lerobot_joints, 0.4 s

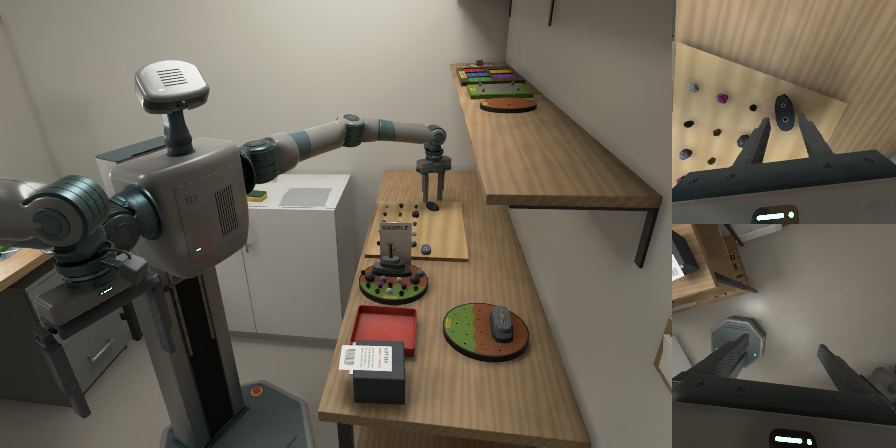R joints -9 120 20 117 -60 84 -147, 433 -442 322, 0 0 -100, 0 -100 0, 128. L joints 91 88 -105 48 100 -79 99, 346 910 58, 0 -1 -100, 64 77 0, 51. Torso joints 718. Base. Camera 975 -660 780, -52 73 -44, 83 55 -6
{"right_j1.pos": -8.8, "right_j2.pos": 119.8, "right_j3.pos": 19.6, "right_j4.pos": 117.5, "right_j5.pos": -59.6, "right_j6.pos": 84.2, "right_j7.pos": -146.6, "right_grip.pos": 100, "left_j1.pos": 90.6, "left_j2.pos": 88.0, "left_j3.pos": -105.2, "left_j4.pos": 47.5, "left_j5.pos": 100.3, "left_j6.pos": -79.3, "left_j7.pos": 98.9, "left_grip.pos": 40, "t1.pos": 717.8, "forward.pos": 0.0, "left.pos": 0.0, "turn_left.pos": 0.0}

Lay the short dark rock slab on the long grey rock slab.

{"right_j1.pos": -8.8, "right_j2.pos": 119.8, "right_j3.pos": 19.6, "right_j4.pos": 117.5, "right_j5.pos": -59.6, "right_j6.pos": 84.2, "right_j7.pos": -146.6, "right_grip.pos": 100, "left_j1.pos": 89.9, "left_j2.pos": 87.8, "left_j3.pos": -105.5, "left_j4.pos": 46.6, "left_j5.pos": 100.8, "left_j6.pos": -78.6, "left_j7.pos": 98.2, "left_grip.pos": 40, "t1.pos": 717.9, "forward.pos": 0.0, "left.pos": -0.1, "turn_left.pos": 0.0}
